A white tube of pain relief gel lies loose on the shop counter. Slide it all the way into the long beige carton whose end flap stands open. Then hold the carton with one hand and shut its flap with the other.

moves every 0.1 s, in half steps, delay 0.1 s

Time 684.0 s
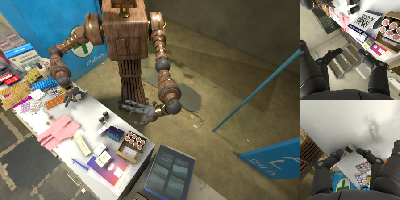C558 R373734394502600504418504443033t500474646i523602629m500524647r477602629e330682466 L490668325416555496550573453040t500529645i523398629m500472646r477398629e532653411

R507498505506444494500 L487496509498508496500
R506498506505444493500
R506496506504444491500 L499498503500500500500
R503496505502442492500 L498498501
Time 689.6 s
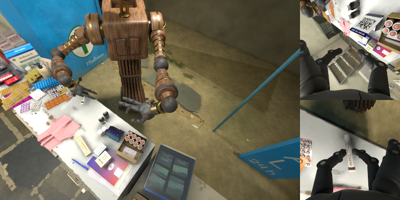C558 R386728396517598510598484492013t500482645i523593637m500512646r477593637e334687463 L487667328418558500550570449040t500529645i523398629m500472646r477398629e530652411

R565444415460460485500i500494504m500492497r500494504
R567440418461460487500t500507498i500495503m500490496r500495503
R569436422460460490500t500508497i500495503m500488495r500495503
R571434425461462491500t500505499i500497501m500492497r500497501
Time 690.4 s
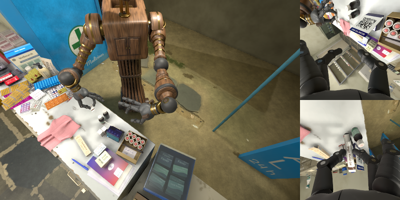C558 R417701360540587472578484560014t500481645i523582643m500513646r477582643e369707435 L486667327418558500550570449040t500529645i523398629m500472646r477398629e530652411

R591444441461468499500i500498501m500492497r500498501
R596456443462470500500t500507497i500498501m500490496r500498501
R599468444462472502500t500506498
R601490447465476503500t500507497m500489495
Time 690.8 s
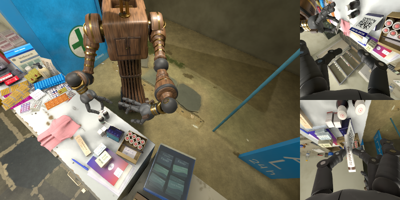C558 R437689345549577459560503580013t500482645i523580644m500513647r477580644e394708424 L486668327418558500550570449040t500529645i523398629m500472646r477398629e530652411

R598514449468480504500t500508497i500499501m500487494r500499501 L501498502
R586522458475488504500t500510496m500485493 L502500499
R570518469484494504500t500511496i500499500m500483493r500499500 L501500497
R547500481492498502500t500512495m500482492
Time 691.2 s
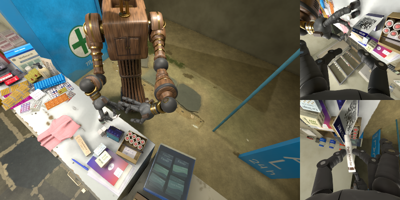C558 R459689334554568451547524585012t500482644i523579645m500512646r477579645e418709424 L486667327418558500550570449040t500529645i523398629m500472646r477398629e530652411

R528484494
R513486500t500510496m500485493 L499498503
Rt500506498i500499500m500491496r500499500
R498500501t500505499i500500501m500493498r500500501 L498500501
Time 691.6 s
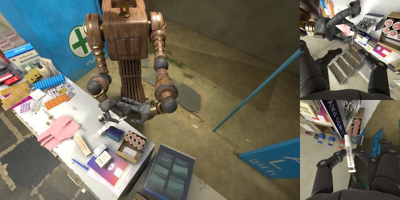C558 R467688331554567449546528585012t500483644i523578645m500512646r477578645e426707423 L486667327418558500550570449040t500529645i523398629m500472646r477398629e530651411

Ri500501500r500501500
Ri500502499m500492497r500502499
L499500503t500496500m500503500
L491508505502502504500t500495500m500504500
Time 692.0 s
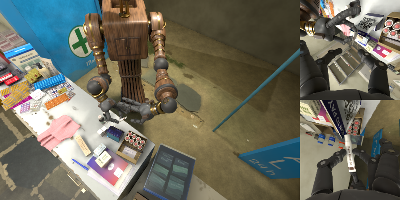C558 R466688331554567449546528584013t500482645i523579645m500513647r477579645e426707423 L486667327418558500550570449040t500529645i523398629m500472646r477398629e530652411

L481518508506502506500t500495500
L477526508506502506500t500495500m500504500
L474530507505502504500t500495500m500504500
L476526506t500495500m500504500
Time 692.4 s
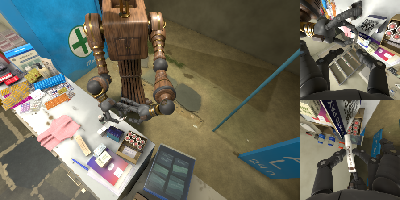C558 R466688331554567449546528584013t500482645i523579644m500513647r477579644e426707423 L483671328416555503547573451031t500525645i523398629m500476646r477398629e528654411

L480524504t500495500m500504500
L486520503t500495500m500504500
L489512504t500495500m500504500
L492508502t500495500m500504500
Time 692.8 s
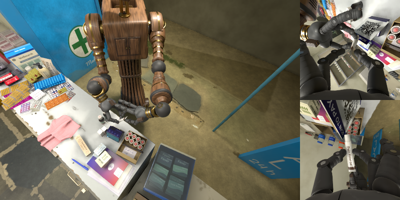C558 R467688331554567449546528585013t500482645i523580644m500513647r477580644e426707423 L479677329416554504546574451021t500519645i523398629m500481646r477398629e526658412

Lt500495500m500504500
L497500499t500495500m500504500
Lt500495500m500504500
Lt500495500m500504500
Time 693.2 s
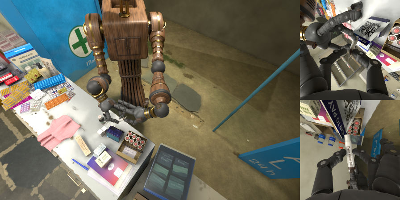C558 R466688331554567449546527584013t500482645i523580644m500513647r477580644e426707423 L478678329416554504546574451012t500514645i523398629m500485646r477398629e526658412

Lt500495500m500504500
R501498502 Lt500499500m500504500
R503498501 L503498501t500497498m500504498
Lt500493496i500504504m500511495r500504504
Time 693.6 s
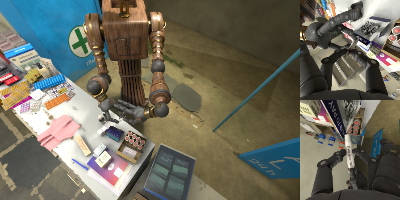C558 R466688331554567449546528584013t500482645i523580644m500513647r477580644e426707423 L477678329416554504546574451006t500511645i523398629m500487647r477398629e526659412

Lt500488494i500506505m500516492r500506505
Li500506505r500506505
Li500506505r500506505
Li500506505r500506505
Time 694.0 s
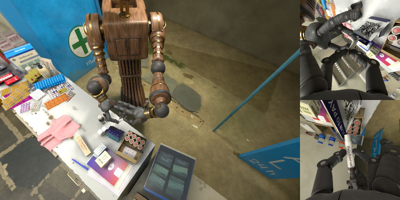C558 R466688331554567449546528584014t500482645i523580644m500513647r477580644e426707424 L478678329416554504546574451003t500510644i523402634m500489646r477402634e525659412

R503500501 L503498501i500507505r500507505
Rt500502499m500494498 L504500498
Rt500489504i500499501m500510504r500499501
Rt500467506i500497502m500536506r500497502 Li500504502m500515493r500504502
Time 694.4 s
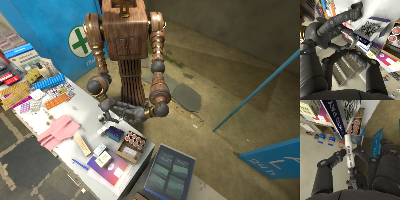C558 R466688332554567449546528584014t500482645i523580644m500513647r477580644e426707424 L478678329416554504546574451003t500510644i523410639m500489646r477410639e526659412

Rt500455504i500495503m500550503r500495503 Li500505503r500505503
Rt500454498i500495502m500541499r500495502
R498500501t500467494m500525496 Li500505503r500505503
Rm500518494
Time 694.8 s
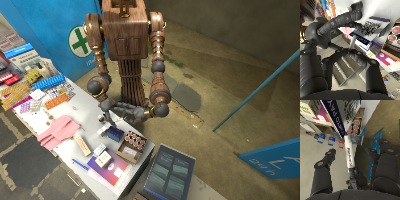C558 R467688332554567449546528585093t500445651i523576646m500556652r477576646e426707423 L478678329416554504546574451002t500509644i523414642m500490645r477414642e526659412

Rt500489496m500513496
hold
R482500510t500508499i500492500m500494499r500492500
R452506524t500511500i500488500m500489500r500488500
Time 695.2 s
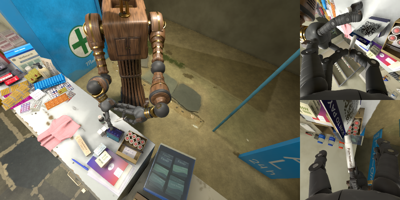C558 R466688331554567449546527584126t500426645i523574647m500573647r477574647e426707423 L478678329416554504546574451002t500509644i523418644m500490645r477418644e526659412

R428502535504508498500i500489500m500489500r500489500
R418488538511520492500t500508499i500490499m500490499r500490499
R425480529518532488500t500507499i500489499m500490499r500489499
R440480515523542483500i500489500m500489500r500489500 L501498502
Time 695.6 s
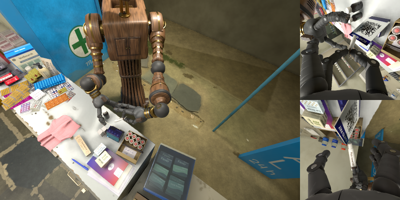C558 R452688338552567447553523582105t500437646i523561647m500560647r477561647e412711426 L478678329416554504546574451002t500509644i523418644m500490645r477418644e526659412

R453484501525550479500t500506500i500488500m500488500r500488500
R453490489527554478500t500507500i500487500m500488500r500487500
R453498480529556478500t500508500i500488500m500488500r500488500 L508496498499500503500
R456502474528556476500t500509500i500488500m500488500r500488500 L523490497500496504500
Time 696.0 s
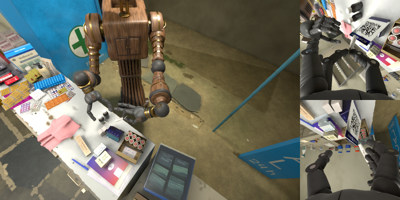C558 R440684339542571443581499559085t500444645i523547647m500547647r477547647e403710424 L478678329416554504546574451002t500509644i523418644m500490645r477418644e526658412

R460504472527558474500t500509500i500495500m500495500r500495500 L541484496499494507500
R462508468525560475500t500510500i500495500m500495500r500495500 L553480496499492510500
R465514465525560475500t500510500i500496500m500497500r500496500 L556478494499492510500
R466516462523562476500t500510500i500497500r500497500 L558478494500492509500
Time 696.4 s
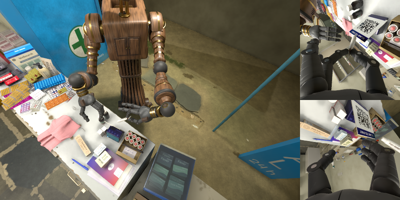C558 R430686332531576442595474516067t500453645i523537647m500537647r477537647e400706421 L485674328413550500544576453002t500509644i523418644m500490645r477418644e531660412

R465520460522562474500t500500499i500499500r500499500 L558476494500490509500
R466520459521562475500t500504499i500496499m500496499r500496499 L556478494499490510500
R466522459521562475500t500501500i500499500m500499500r500499500 L555478493499492510500
R467524461521562475500t500506500i500498500m500498500r500498500 L553476494499492510500
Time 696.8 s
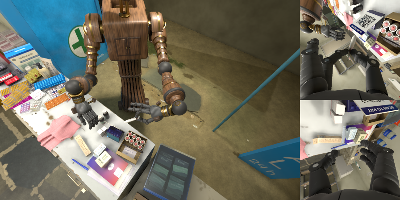C558 R422691323519581445584457466058t500459645i523534646m500534647r477534646e401702416 L498670326410543493542579455002t500509644i523418644m500490645r477418644e538661413

R467526465519562476500t500503500i500501500m500501500r500501500 L553474496499490510500
R471528463517564477500t500503500i500499500m500499500r500499500 L554476495499490510500
R476530461517564477500i500501500m500501500r500501500 L557480492500492509500
R480532463517564477500 L557480492500492509500
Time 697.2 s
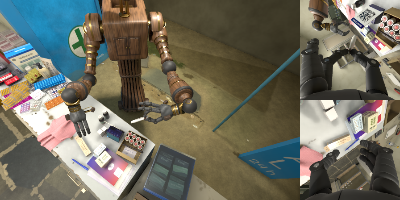C558 R414697315509587451548453426053t500463645i523533646m500533646r477533646e402697412 L510664325408537487538582457002t500509644i523418644m500490645r477418644e545660414

R482530467515564478500 L551480493498492508500
R482530471516564480500 L543482495499492507500
R484528475515564481500 L535482497498494505500
R486528478515564481500 L529486498498496505500
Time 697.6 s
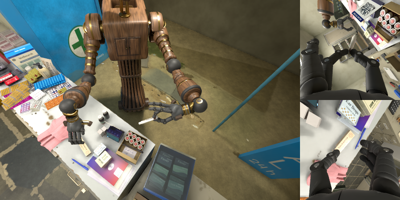C558 R410704307502592461498461408052t500464645i523534646m500534646r477534646e404689406 L521660323407531481536584459002t500509644i523418644m500490645r477418644e552655415

R489528481515564481500 L520492498
R493526483513564482500 L506496499
R497528486513558482500 L498498501500498500500
R500536488509550484500
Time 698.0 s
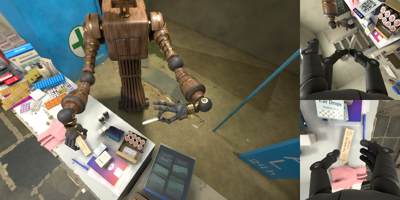C558 R408711302499596471449475418052t500464645i523534646m500534646r477534646e406680401 L526658322406528479535585459002t500509644i523418644m500490645r477418644e554652415

R501540493506534490500 L499500503500500500500
R501538497503516496500
R499526498 L499498503
R497514499 L498498501
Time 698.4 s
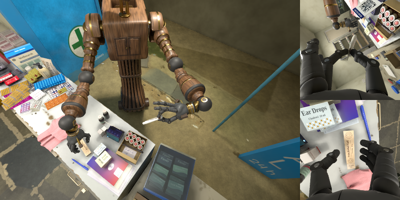C558 R409720300500597477427484433052t500464645i523534646m500534646r477534646e407675399 L526658322407528478535585460002t500509644i523418644m500490645r477418644e554653416

L497500499
R497498499
hold
hold
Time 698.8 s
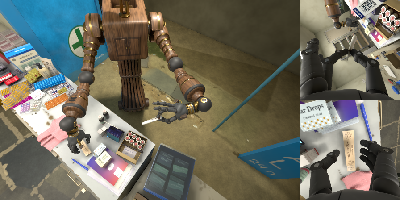C558 R408722300500597477427484433052t500464645i523534646m500534646r477534646e407675399 L526658322407528479535585460002t500509644i523418644m500490645r477418644e554653416

hold
R502498504
R505496504 L503498505
R505498502
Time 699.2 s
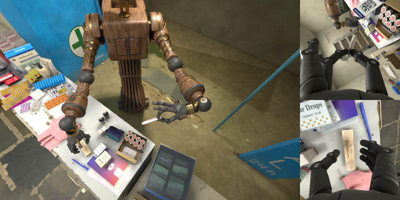C558 R407722300500597477427484434052t500464645i523534646m500534646r477534646e406675399 L525658322406528479535585460002t500509644i523418644m500490645r477418644e554654416

R505500497 L505500502
hold
hold
R499518498
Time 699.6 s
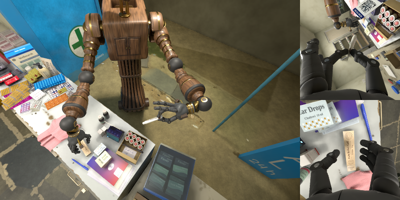C558 R409721300500597477427484433052t500464645i523534646m500534646r477534646e407675399 L526658322407528478535585460002t500509644i523418644m500490645r477418644e554655416

R498536496
R498542496
R498540496
R498532496
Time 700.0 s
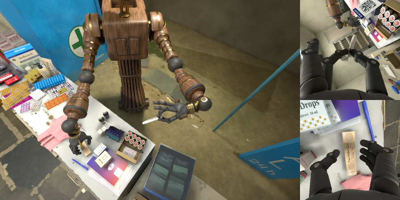C558 R408728299500597477427484433052t500464645i523534646m500534646r477534646e407674398 L526658323407528478535585460002t500509644i523418644m500490645r477418644e554655416

R499524498
R502518499
R502514499
hold
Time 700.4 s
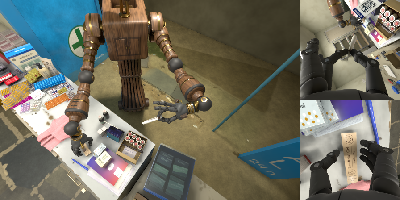C558 R408734298500597477427484433052t500464645i523534646m500534646r477534646e408672398 L526658323407528479535585460002t500509644i523418644m500490645r477418644e554655416

hold
hold
R500500500t500504500i500496500m500496500r500496500
R499500498t500505500i500495500m500495500r500495500
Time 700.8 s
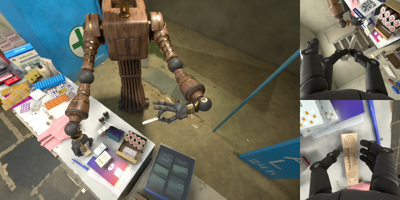C558 R408735298500597477427484433052t500464645i523534646m500534646r477534646e408672397 L526658322407528479535585460002t500509644i523418644m500490645r477418644e554655416

R500500500502500499500t500505500
R500498500t500505500i500495500m500495500r500495500
Rt500505500i500495500m500495500r500495500
Rt500505500m500495500
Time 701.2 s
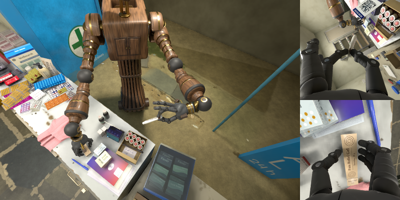C558 R408735298501597477427485433042t500469645i523528646m500528647r477528646e408668396 L526658322407528479535585460002t500509644i523418644m500490645r477418644e554655416

Rt500505500i500496500m500495500r500496500
Rt500505500i500496500m500495500r500496500
Rt500501500i500496500m500495500r500496500 L499498503
Ri500501500m500501500r500495500
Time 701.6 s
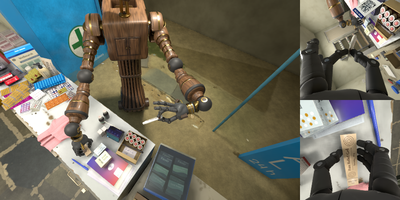C558 R409735298501597477427485433034t500473645i523524647m500524647r477524646e408668396 L526658323407528478535585460002t500509644i523418644m500490645r477418644e554655416

Rt500505499i500499500m500499500r500499500
Rt500509497i500498499m500498499
Rt500513497i500495499m500495499r500498499
Rt500511497r500496499
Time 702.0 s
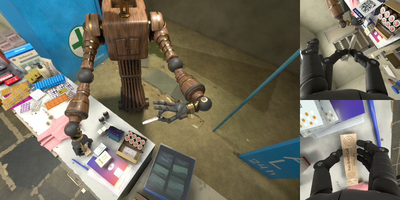C558 R408735298501597477427485433033t500474645i523524647m500524647r477524647e408669396 L526658323407528478535585460002t500509644i523418644m500490645r477418644e554655416

Rm500494498r500495498
Ri500494498m500493498
R500500500 L500498500
Ri500494499r500495499
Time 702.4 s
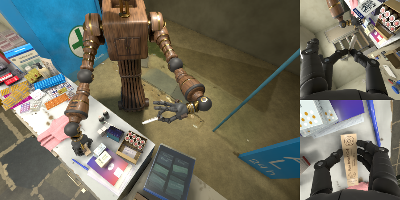C558 R408735298501597477427485433031t500475645i523524646m500523647r477523646e408669396 L526658323407528479535585460002t500509644i523418644m500490645r477418644e554655416

hold
hold
hold
R501472502
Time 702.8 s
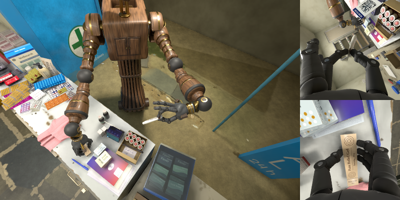C558 R408735298501597477427485433031t500475645i523524647m500523646r477523646e408668396 L526658322407528479535585460002t500509644i523418644m500490645r477418644e554654416

R501446502500498500500
R498434508501486502500
R498432513503472505500
R501448515503454510500
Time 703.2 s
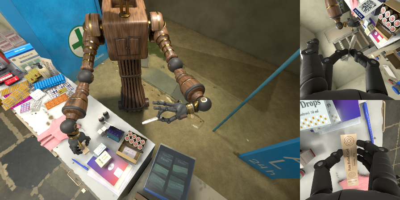C558 R408724299501598478432484428031t500475645i523524647m500523646r477523646e407671397 L526658323406528479535585460002t500509644i523418644m500490645r477418644e554654416

R502468517504442511500
R502478517506438511500
R504474516505436509500
R507470517502436508500
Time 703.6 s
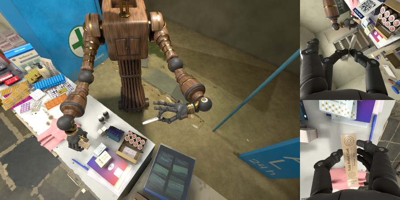C558 R409717302502598482471483406031t500475645i523524647m500523646r477523646e406673398 L526658322407528479535585460002t500509644i523418644m500490645r477418644e554654416

R510470515499436507500
R512470514499436507500 L496498502
R514470513497434506500 L498500501
R517470511497432506500
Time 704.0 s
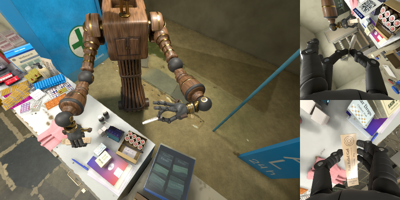C558 R411710305505598483521482404031t500475645i523524647m500523646r477523646e406674398 L526658322407528479535585460002t500509644i523418644m500490645r477418644e554655416

R520468512497434506500
R526466511494434506500
R528468510492432507500
R530468509491432505500
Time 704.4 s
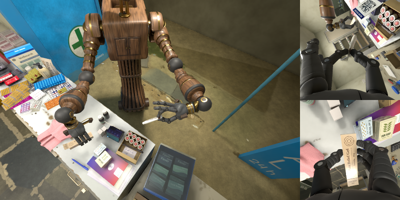C558 R416703308510598483566481428031t500475645i523524647m500523646r477523646e407675399 L526658322407528479535585460002t500509644i523418644m500490645r477418644e554655416

R532470508489432506500
R535470510488432507500 L499496503
R538472511488432507500
R539476509488432507500
